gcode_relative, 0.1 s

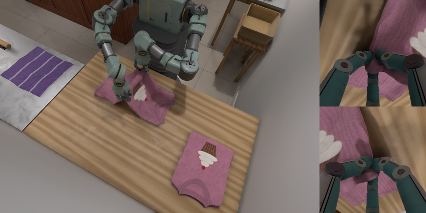R 596 36 147, 0 -1 -100, 50 -87 0, 4, tips 0 -10 147, 3 3 148, -14 7 145. L 364 36 147, 0 0 -100, 50 87 0, 6, tips 0 12 146, 3 -3 148, -13 -7 145. Base. Camera 963 391 1003, -43 -15 -89, -45 89 7

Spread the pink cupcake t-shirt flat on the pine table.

T1 G91 G1 X0.1 Y1.1 Z8.0 A0.0 B0.0 C0.0 S22.9
T2 G91 G1 X-0.2 Y1.2 Z7.2 A0.0 B0.0 C0.0 S20.3
